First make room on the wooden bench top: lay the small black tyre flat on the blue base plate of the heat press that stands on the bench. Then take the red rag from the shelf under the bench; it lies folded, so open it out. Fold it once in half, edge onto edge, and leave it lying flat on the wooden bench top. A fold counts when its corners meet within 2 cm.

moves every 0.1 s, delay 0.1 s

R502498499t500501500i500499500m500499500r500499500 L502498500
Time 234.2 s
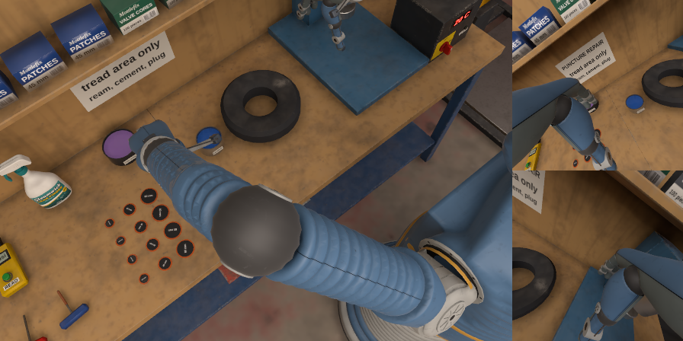C563 R527768506500600500440500580153t526483696i537667699m507668700r478668694e613634422 L419761386500600500560500420153t526517696i537333698m507332700r478331694e491626291

R501499498500499500500t500509502i500491501m500491500r500491500
R499501496500498500500t500511502i500488501m500488500r500488500
R496504491500496500500t500516501i500486501m500488500r500488500 L502498499
R493507485500494500500t500512500i500488500m500488500r500488500
R489509479500491500500t500509500i500489500m500488500r500488500
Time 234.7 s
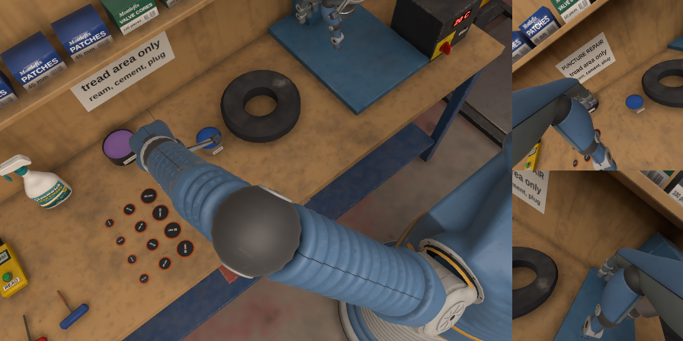C563 R526770504500600500437500578125t527500698i537650700m507653700r478653694e613635422 L419761386500600500560500420153t526517696i537333698m507332700r478331694e491626291

R487511475500489501500t500511500i500489500m500488500r500488500
R485513472500487501500t500504500i500495500m500495500r500495500
R484514471500486501500t500503500i500496500m500495500r500495500
R484514470500486500500t500502500m500496500
R483514470499486500500r500497500
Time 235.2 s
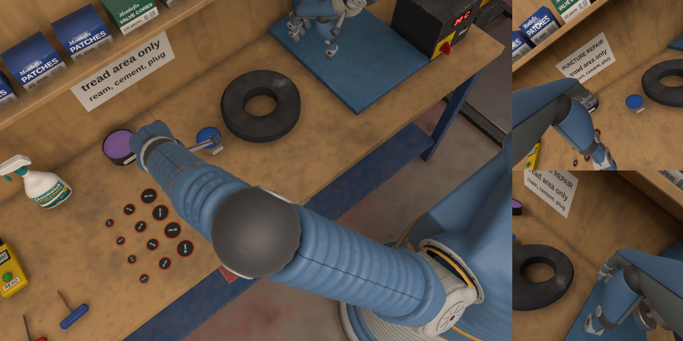C563 R519775494500600501424500565106t527508698i537640700m507641700r478641694e613636425 L419761386500600500560500420153t526517696i537333698m507332700r478331694e491626291

R483514470499486500500t500503500
R483514470499486501500t500501500i500498500
R483514470499486501500t500506500i500495500m500498500
R484515470499487501500t500501500i500499500m500499500
R483514470499486501500t500506500i500497500m500498500
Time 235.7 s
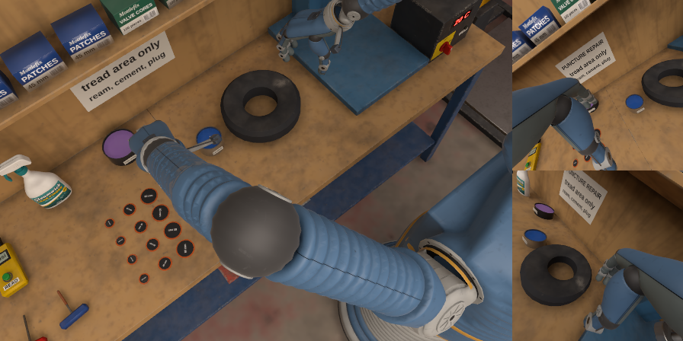C563 R511782482501600501413500549098t527513698i537636700m507638700r478640694e613641431 L419761386500600500560500420153t526517696i537333698m507332700r478331694e491626291

R483514470499486501500t500498500i500503500m500501500
R483514470499486501500
R483514470499487501500
R484514470499487501500
R484514470500487501500
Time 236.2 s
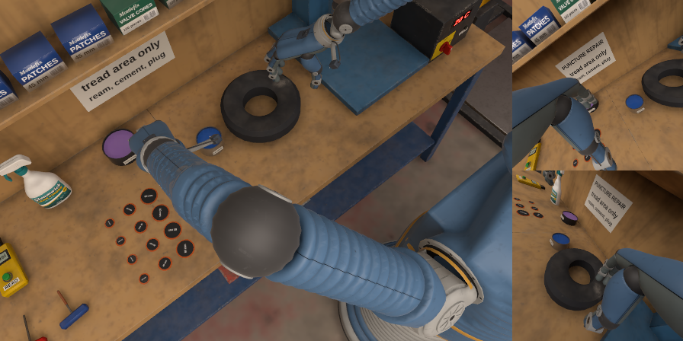C563 R503788469501600500405501531101t527511698i537639700m507639700r478640694e612647437 L419761386500600500560500420153t526517696i537333698m507332700r478331694e491626291

R485513472500487501500
R486511475500488501500
R489509480499491501500
R493506485499493501500
R496503490
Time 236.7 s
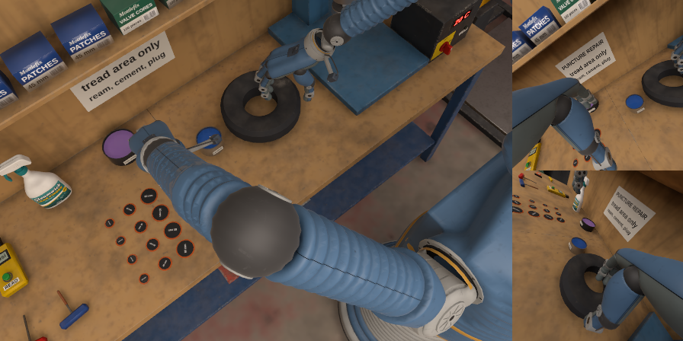C563 R497794460501600500401501516101t527511698i537639700m507639700r478640694e611654442 L419761386500600500560500420153t526517696i537333698m507332700r478331694e491626291

hold
hold
hold
hold
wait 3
R503497499
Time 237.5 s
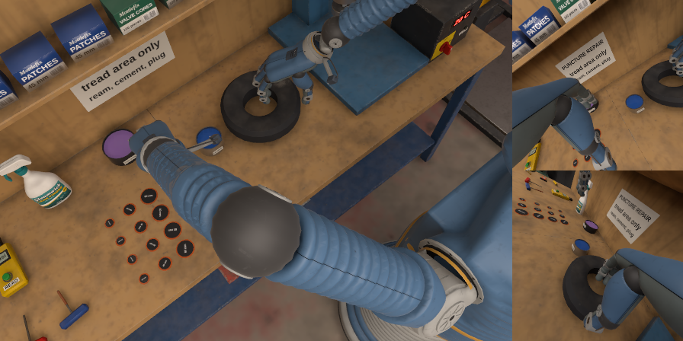C563 R497794459500600500401500514101t527511698i537639700m507639700r478640694e611655443 L419761386500600500560500420153t526517696i537333698m507332700r478331694e491626291

hold
hold
hold
hold
R502502499
R502506499
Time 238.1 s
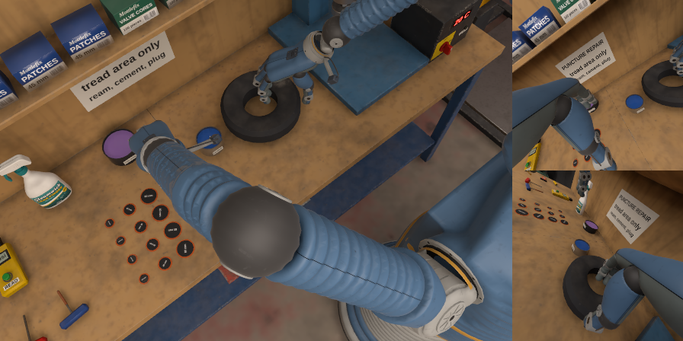C563 R497794459500600500401500515101t527511698i537639700m507639700r478640694e611654443 L419761386500600500560500420153t526517696i537333698m507332700r478331694e491626291

R502514499
R501522499
R501529499
R501535498
R502535498
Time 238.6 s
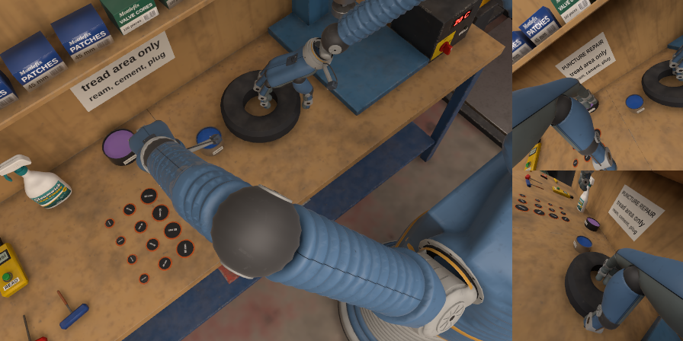C563 R497803458501600500401501514101t527511698i537639700m507639700r478640694e607660443 L419761386500600500560500420153t526517696i537333698m507332700r478331694e491626291

R502531498
R502523498
R502515499
R502508499
R501502500
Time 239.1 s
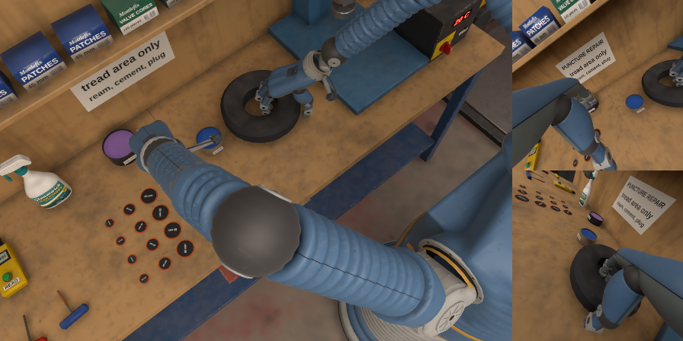C563 R497813458500600500401500514101t527511698i537639700m507639700r478640694e603666443 L419761386500600500560500420153t526517696i537333698m507332700r478331694e491626291

hold
Rt500503500i500496500m500496500r500496500
Rt500511500i500489500m500488500r500488500
Ri500488500m500488500r500488500
Rt500510500i500488500m500488500r500488500
Rt500497500i500488500m500488500r500488500
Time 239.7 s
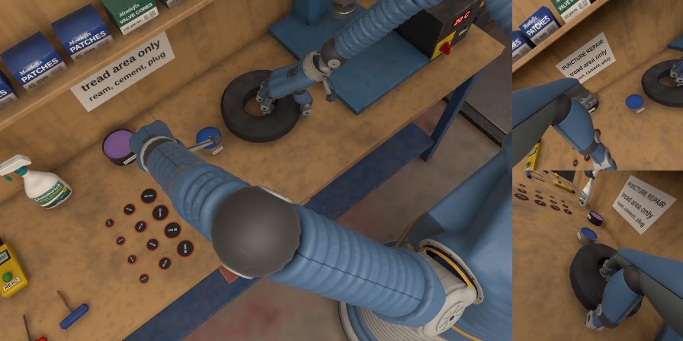C563 R497814458500600500401500515084t527519698i537629700m507629700r478630694e603666443 L419761386500600500560500420153t526517696i537333698m507332700r478331694e491626291

Ri500488500m500488500r500501500
Ri500501500m500488500r500502500
Rt500505499i500498499m500500499r500499500
Rt501516499i500494499m500502499r500498500
Rt501524498i500486498m500499499r500497499
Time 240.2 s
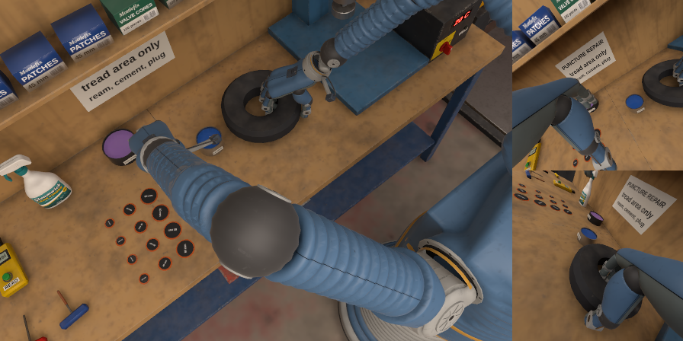C563 R497814458500600500401500514076t527516698i537622700m507614700r478626694e603666443 L419761386500600500560500420153t526517696i537333698m507332700r478331694e491626291

Rt501525498i500485498m500496499r500496499
Rt501527497i500482497m500493499 L501498500
Ri500481497
hold
hold
R502494499
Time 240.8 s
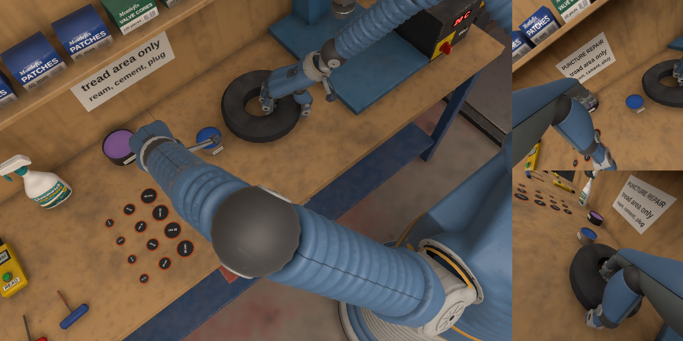C563 R497814458500600500401500515072t527520698i537621700m507615699r478625694e603666443 L419761386500600500560500420153t526517696i537333698m507332700r478331694e491626291

R503488499
R503478500
R504468501
R509461505500502501500
R518461508500504502500
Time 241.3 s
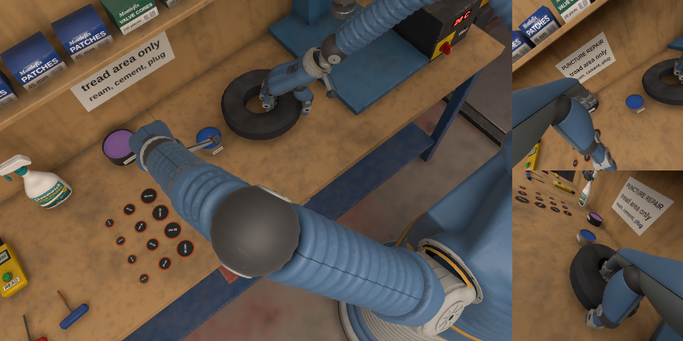C563 R498807458501600500401502515072t526520698i537621700m507615700r479624694e606661443 L419761386500600500560500420153t526517696i537333698m507332700r478331694e491626291

R531466515500508502500
R542475520500511502500
R553484526501515501500
R560492530501517501500
R564496532501519501500
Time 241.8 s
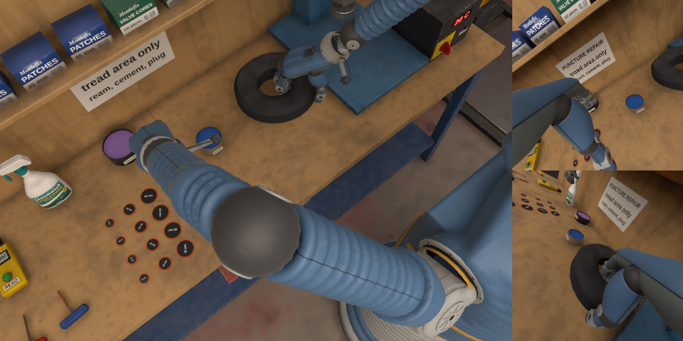C563 R512798465500600500404501528072t526520698i537621700m507615700r479624694e612649439 L419761386500600500560500420153t526517696i537333698m507332700r478331694e491626291

R566497534501519500500
R566497534501519500500
R567497534501519500500m500493498
R566497534501519500500e502490490
R567497533501519499500e501492491
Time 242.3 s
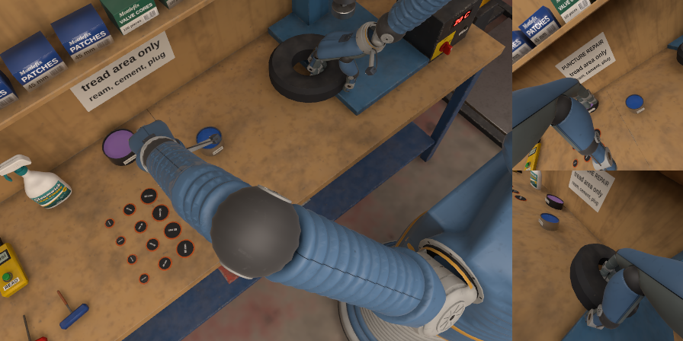C563 R540798479499600499416500555072t526520698i537621700m507615700r479624694e618638433 L419761386500600500560500420153t526517696i537333698m507332700r478331694e491626290

R566497533501519499500e500495492
R565498532501519499500e501497496
R561501531502518499500e499501499
R555503528502516499500e497504502
R545508523502512499500e492509503
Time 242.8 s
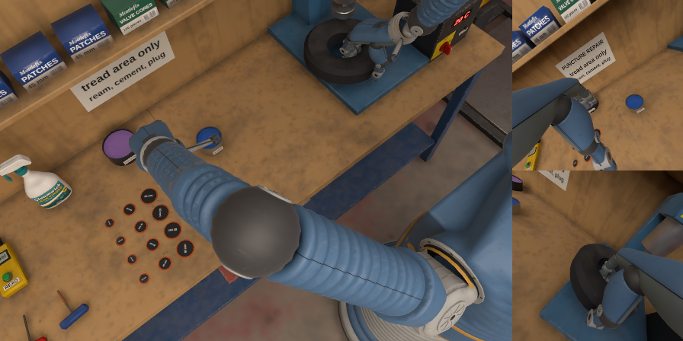C563 R565799491499600498433501574072t526520698i537621700m507615700r479624694e622635432 L419761386500600500560500420153t526517696i537333698m507332700r478331694e491626290

R534512517502509499500e488514505
R522513511e485516505
R513513506503503500500e483517504
R507510503t503527497m500493497e484515502
R505508501e487513503
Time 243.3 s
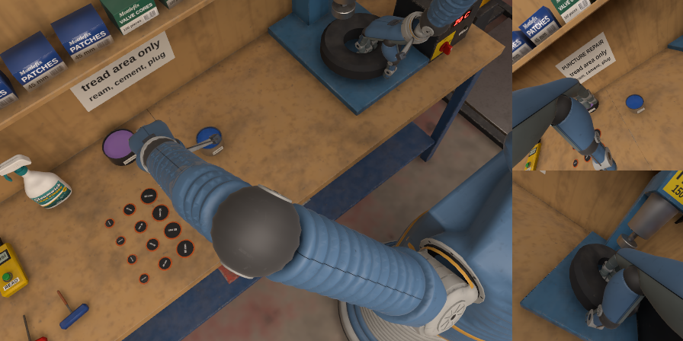C563 R574804496500600499439501579069t528522698i537620700m507613699r479623693e621637434 L419761386500600500560500420153t526517696i537333698m507332700r478331694e491626290

Rt499524496i500481497m500493498r500497500e492511504
hold
hold
hold
Rt497524496
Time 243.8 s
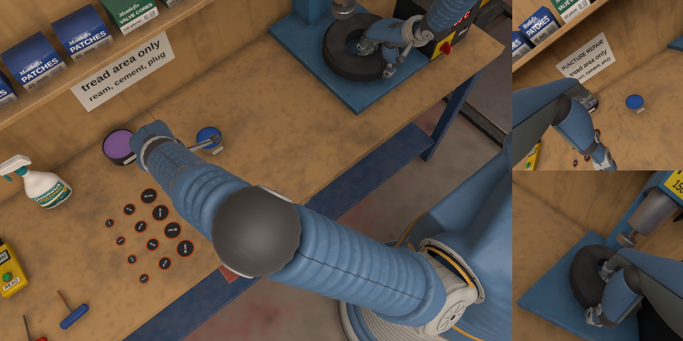C563 R575806496500600500440500580064t530525698i536617700m507612698r478622693e618639434 L419761386500600500560500420153t526517696i537333698m507332700r478331694e491626291

hold
R501497500500500500500
hold
Rt496525496i500485497
hold
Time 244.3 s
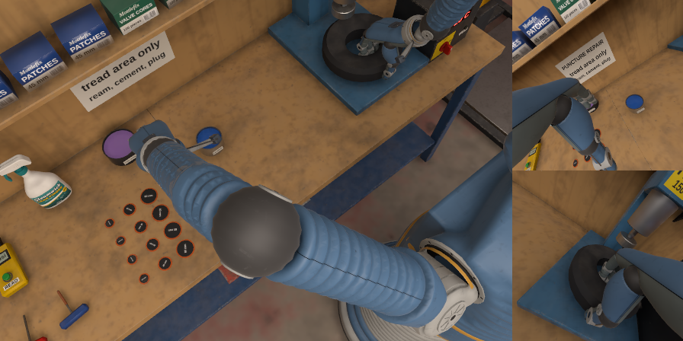C563 R575805496500600500441500581063t529524698i536616700m507611698r478623694e617639433 L419761386500600500560500420153t526517696i537333698m507332700r478331694e491626291

hold
hold
R502500500t499513499i500493499m500497500r500498500
Rt501500500i500500501m500499500r500499500
Rt500499500i500502500m500501500r500501500
Rt500498500i500503500m500503500r500503500
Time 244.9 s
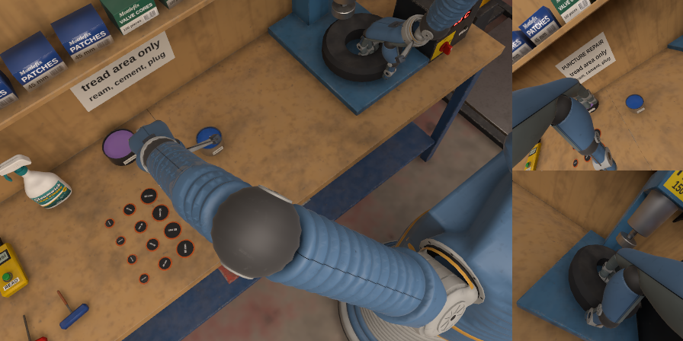C563 R575805497500600500440500580067t528522698i536617700m507612699r479623694e618639434 L419761386500600500560500420153t526517696i537333698m507332700r478331694e491626291

Rt500497500i500504500m500504500r500505500
Rt499493500i500511500m500510500r500508500
Rt499489500i501515500m500518501r500511500
Rt499495500m500516501r500507500
Rt499500500
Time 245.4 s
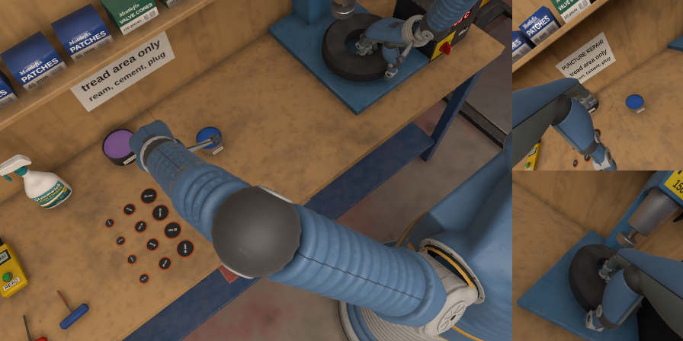C563 R575806496500600500440500580093t527513698i537633700m506630700r479635694e618640434 L419761386500600500560500420153t526517696i537333698m507332700r478331694e491626291

Ri500501500m501504500
R501497499
R501495499
R501489499
R501481499
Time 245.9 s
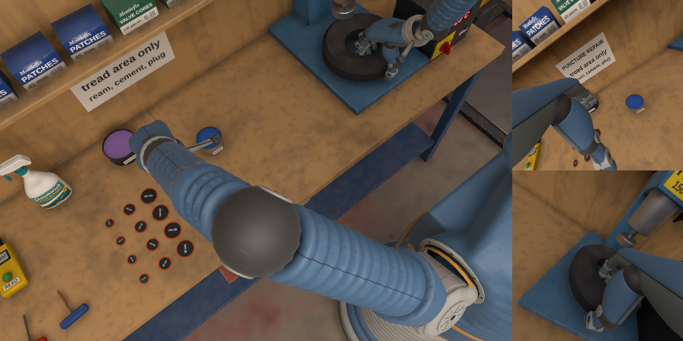C563 R575805496500600500440500580093t527515698i537634700m507634700r479635694e618639433 L419761386500600500560500420153t526517696i537333698m507332700r478331694e491626291

R501471500
R502462500
R502459500
R502461499
R501468499
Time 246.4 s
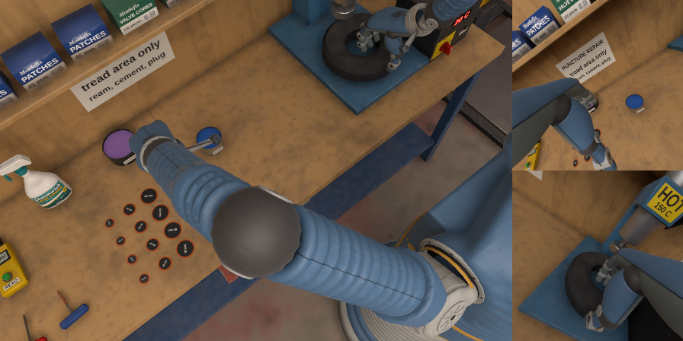C563 R575791496500600501440499580093t527515698i537634700m507634700r479635694e625629427 L419761386500600500560500420153t526517696i537333698m507332700r478331694e491626291

R501477500
R501485500
hold
hold
hold
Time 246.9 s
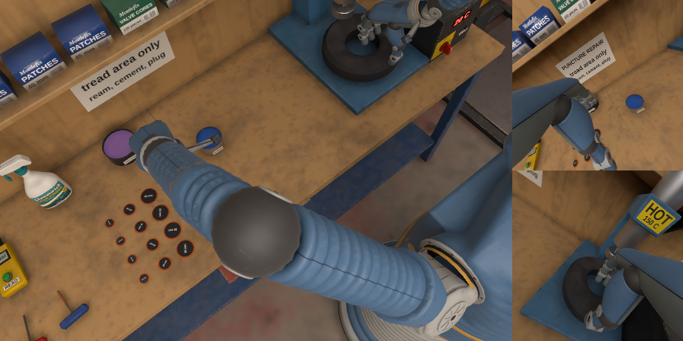C563 R575785496500600500440500580093t527515698i537634700m507634700r479635694e629626425 L419761386500600500560500420153t526517696i537333698m507332700r478331694e491626291

hold
R503493497t500508500i500492500m500492500r499492500 L503500498502500502500t500492502i500508501m500508500r500508500
R505487494499499501500t500512500i500489500m500488500r499488500 L503504496503500504500t500489502i500512501m500512500r500512500
R507475488498498503500t500512500i500489500m500488500r500488500 L505511491507500507500t500489501i500512500m500512500r500512500
R508464483496497506500t500510500i500488500m500488500r500488500 L506516487510500510500t500488500i500511500m500512500r500512500
R508454478494495510500t500509500i500487500m500488500r500488500e575479514 L509521484513500513500t500490499i500512500m500512500r500512500
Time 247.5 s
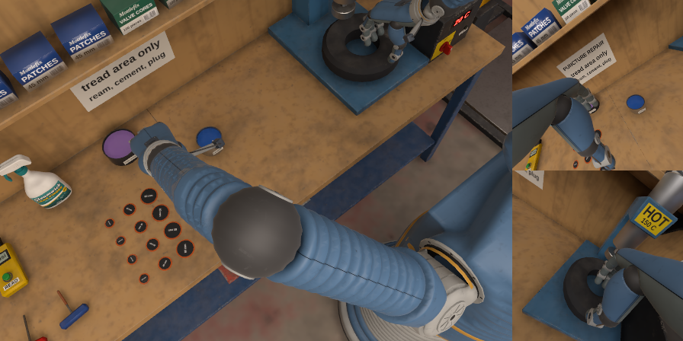C563 R575782495499600500440500580072t527526698i537624700m507623700r478624694e633623424 L419763385497600503560504420136t527507698i537345700m507343699r478343694e491626290

R507448474491493513500t500509500i500494500m500495500r500495500e595483521 L511525481514500514500t500489500i500513500m500512500r500512500
R505447475490492515500t500509500i500495500m500495500r500495500 L512526480514500514500t500489500i500505500m500511500r500511500
R503450476490492515500t500503499i500496499m500498499r500497500 L512526479513500514500t500494500i500503500m500502500
R502453478490493515500t500502500i500497500m500497500 L511524480512499513500i500503500m500503500
R502455478490493515500t500504499i500496499 L512523479511499512500t500498500
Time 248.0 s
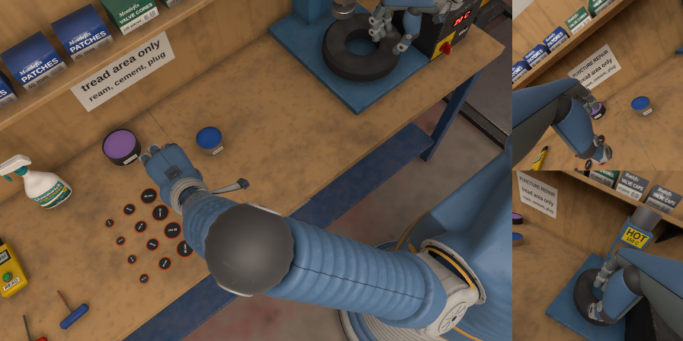C563 R576761484482598489433496574047t527538698i537610700m507612699r478612694e676616429 L422773378475594525556535425105t527490698i537359700m507359700r478361694e485631285

R501456478489493515500t500499500i500501500 L512523477510498512500t500488500i500508500m500506500
R502456478490492515500t500503500i500499500m500499500e600550540 L514522476510498512500t500498500i500502500m500501500
R502456478490492515500t499499501i500502501 L516522474510498512500i500499500m500501500
R502455479490492515500 L517522472510498512500i500497500
R502454478489492515500 L520523468510497513500
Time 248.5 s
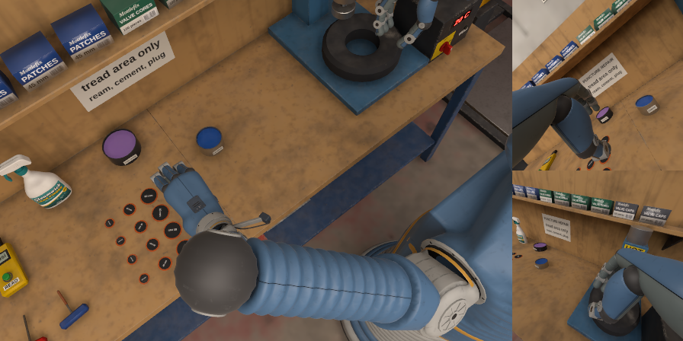C563 R575745475466591476427491568044t527540698i537609700m508610700r478612694e708627438 L425780371460583538550554433096t527486698i537364700m507362700r478361694e474643281

R501452476489492516500 L523524464511496514500t500501500
R501450474488491518500 L527525460511495514500
R500447473488491519500 L530525455511494514500
R501446472487490519500 L533526451510494512500e474589463
R501444472487490519500 L536527449508493510500e482587458
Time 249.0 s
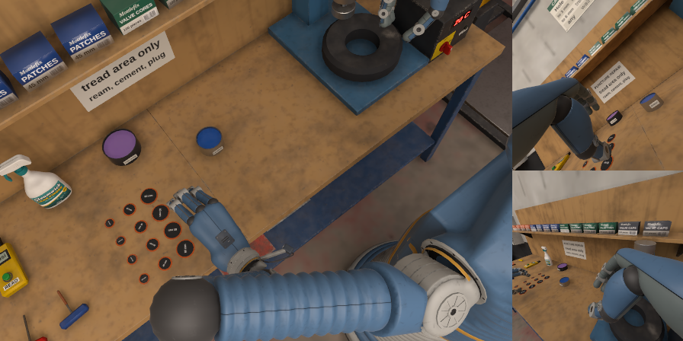C563 R574723463450576458423482561045t526539698i537610700m508610700r478612694e739660449 L435789355440565547539575447099t527488698i537362700m507362700r478361694e456678269

R501446473487491519500 L537528448506493508500e490580456
R502450476488492518500 L537529449503494505500e498570459
R502457479489493516500 L536531451501495502500e505561458
R502467484491494512500 L535532453498496500500
R501476488493495509500 L534532455497496499500
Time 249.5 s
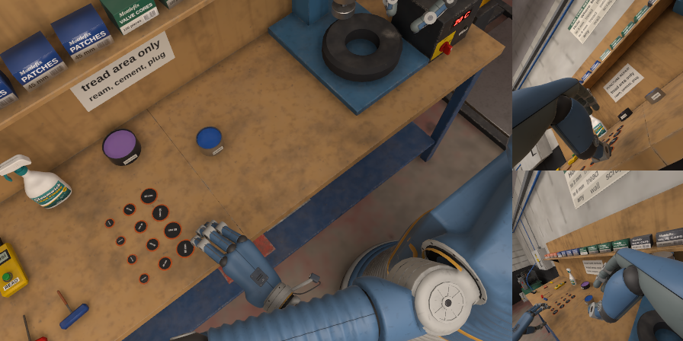C563 R573704452441558444421473555045t526539698i537610700m508610700r478612694e746679454 L447799336430554546535583456099t527488698i537362700m507362700r478361694e454704254

R501486493 L532531457495497498500e521536451
L530530462495498497500e528529442
L525525469495499496500e529520448
R502498499499500501500 L520519478e522513464
L513512488
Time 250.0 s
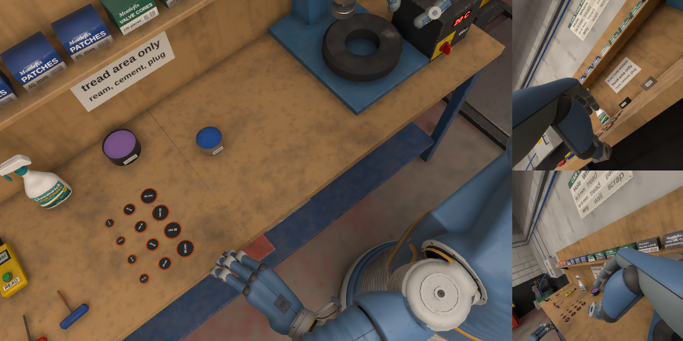C563 R572698449439550438421470553045t526539698i537610700m508610700r478612694e746684456 L459810319427557538539580454099t527488698i537362700m507362700r478361694e463720231

L507507496498501498500
hold
R502499499
hold
hold
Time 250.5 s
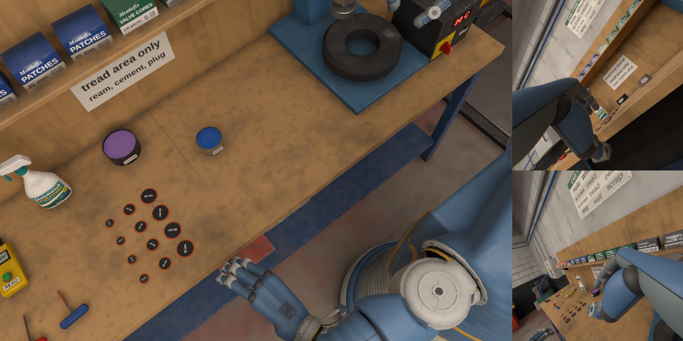C563 R572698449439550438421470553045t526539698i537610700m508610700r478612694e746685457 L461814316429560537540578452099t527488698i537362700m507362700r478361694e466721227

L501499499
hold
R502499500
hold
hold
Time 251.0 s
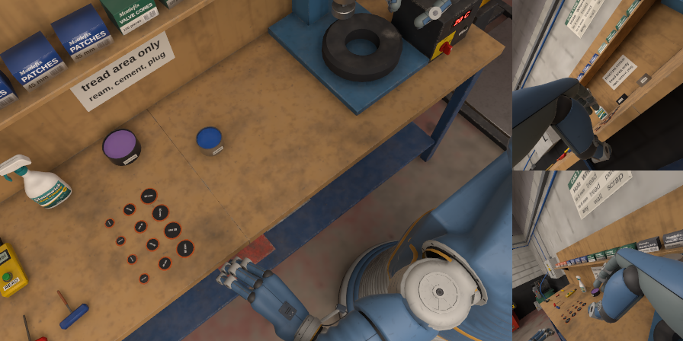C563 R573698449439550438421470553045t526539698i537610700m508610700r478612694e746685457 L461814316429560537541578452099t527488698i537362700m507362700r478361694e466721227

R502499499
R502502499 L501502499
R502507499e498508502 L501506499e501509499
R502513499e498515502 L501513499e500515499
R502519499e498522501 L502519500e499521502
R502524500e498526501 L501524500e499527501
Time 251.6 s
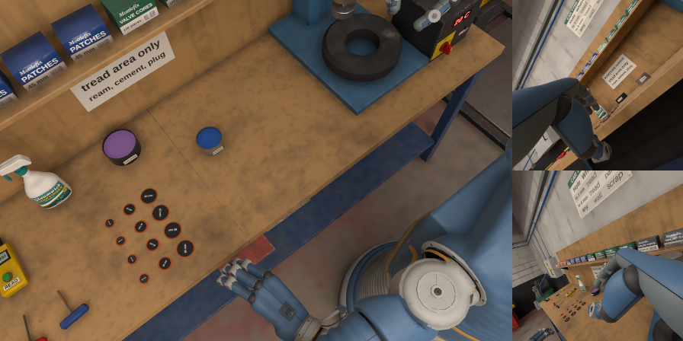C563 R573701449439550438421470553045t526539698i537610700m508610700r478612694e746687457 L461817315429560537541578452099t527488698i537362700m507362700r478361694e466723227

R502529500e498529501 L501529500e498532503
R502534499e498532502 L501533500e495535509
R502535499e499533502 L502535500e493536512
R502532499e498532502 L502532500e495534509
R502531500e498531502 L501531500e497533505
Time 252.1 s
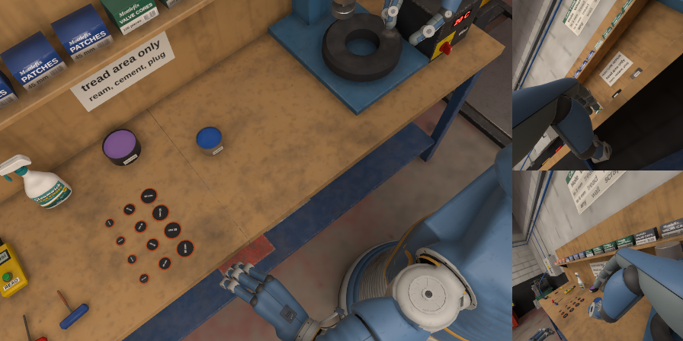C563 R573714449439550438421470553045t526539698i537610700m508610700r478612694e746699457 L462830315429560537540578452099t527488698i537362700m507362700r478361694e465735228

R502529500e498529502 L501529500e499531501
R502527499e498528502 L501527500e500529499
R501527499e498527502 L502527500e500528500
R501525499e498526501 L502526499e500527500
R502527500e498527501 L502527499e500528500
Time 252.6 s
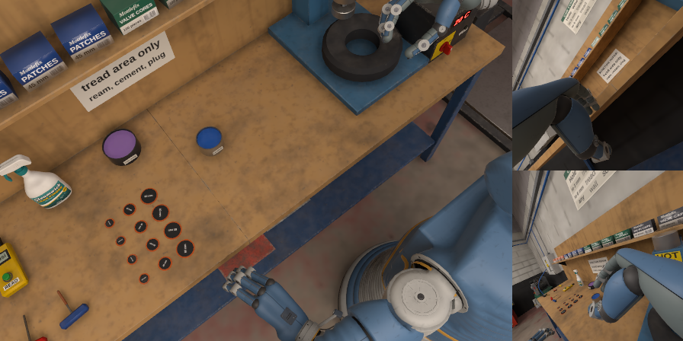C563 R573727449439550438421470553045t526539698i537610700m508610700r478612694e746713457 L462843315429560537541578452099t527488698i537362700m507362700r478361694e465750230

R502527500e498528501 L501527500e500529500
R502528500e498529501 L501528500e500530500
R502529499e498529501 L501528500e500531500
R501528499e498529501 L501528500e501530499
R501529499e498530502 L501529500e500531500
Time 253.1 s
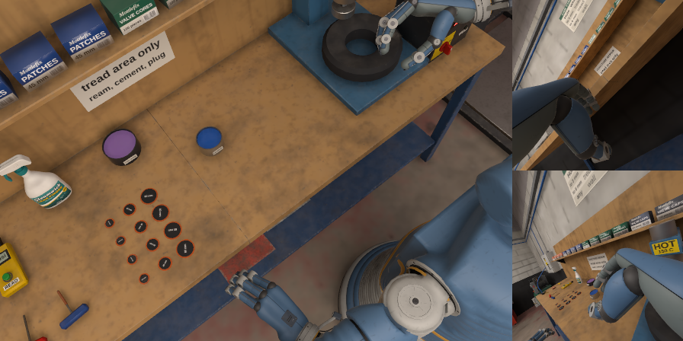C563 R573738449439550438421470553045t526539698i537610700m508610700r478612694e746723457 L462854315429560537540578452099t527488698i537362700m507362700r478361694e464760230

R501528499e498529502 L501528500e500530500
R502527500e498528501 L501527500e501529499
R502528500e499529501 L501528500e500529500
R502527500e499529501 L501527499e501529498
R502529499e498530501 L501529499e500531501
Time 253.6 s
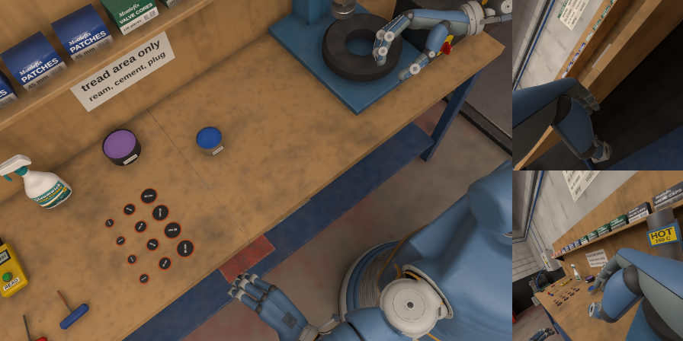C563 R573751449439550438421470553045t526539698i537610700m508610700r478612694e746737457 L462867315429560537541578452099t527488698i537362700m507362700r478361694e465774230

R501528499e498529501 L501528500e501530499
R501527499e498529501 L501527500e503529495
R501522499e498526501 L501522500e506525491
R502516500e498521501 L501516499e505519492
R502510500 L501509500e503512496
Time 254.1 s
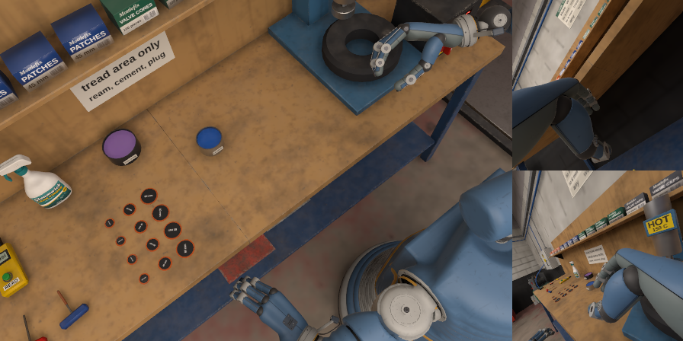C563 R573761449439550438421470553045t526539698i537610700m508610700r478612694e746747457 L462877315429560537541578452099t527488698i537362700m507362700r478361694e465783228

L501504500e500506501
hold
hold
hold
L499504503499500499500e502502498
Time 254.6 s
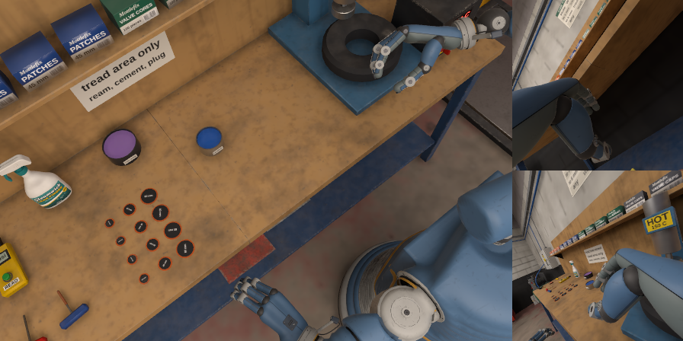C563 R573763449439550438421470553045t526539698i537610700m508610700r478612694e746750457 L462879316429560537541578452099t527488698i537362700m507362700r478361694e466786227

L496509507498500498500e503505497
L491519514496499497500e493509514
L487528520494498495500
L484540529492496493500
L481550537490494491500
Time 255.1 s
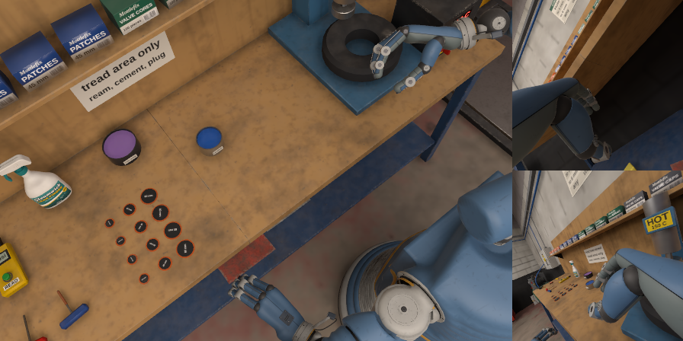C563 R573762449439550438421470553045t526539698i537610700m508610700r478612694e746750457 L459885319431564534544574449099t527488698i537362700m507362700r478361694e465788229

L481553540490492490500
R502498499 L480553540490490490500
L481553540491489490500
L480553540492487490500e489525565
R502499499 L480552541493486489500e494525559
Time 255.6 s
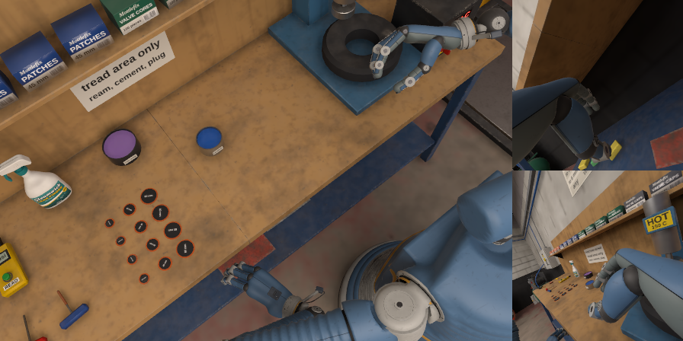C563 R573763449439550438421470553045t526539698i537610700m508610700r478612694e746750457 L449911336438577515561560448099t527488698i537362700m507362700r478361694e453799266

L479552541494485488500
L478552540495485486500e498515556
L477551539496485485500e500512551
L476549538498485483500
L475548537500486482500
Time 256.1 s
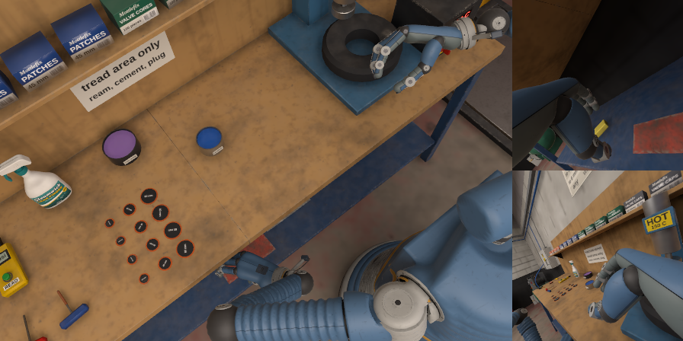C563 R573763449439550438421470554045t526539698i537610700m508610700r478612694e746750456 L442932349450587497579545459099t527488698i537362700m507362700r478361694e452806284

L474547535502487481500
L473545533504488481500
L473543530506489480500e503508513
L473541528508490480500e503509508
L475537524509492482500e503510505
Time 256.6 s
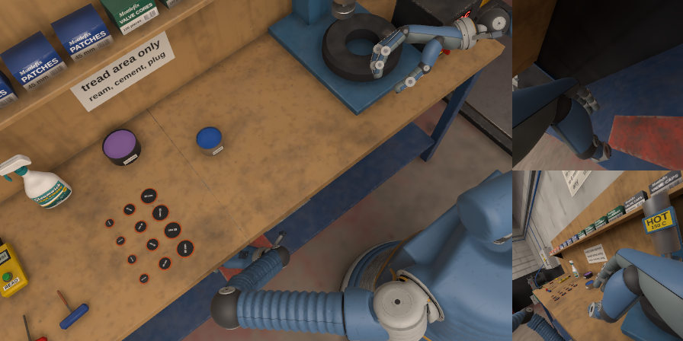C563 R573763449439550438421470554045t526539698i537610700m508610700r478612694e746750456 L433954364480598492596518478099t527488698i537362700m507362700r478361694e454810296

L478531521509494485500e503510505
L483522516508496489500
L488514510506497493500
L492507505
hold
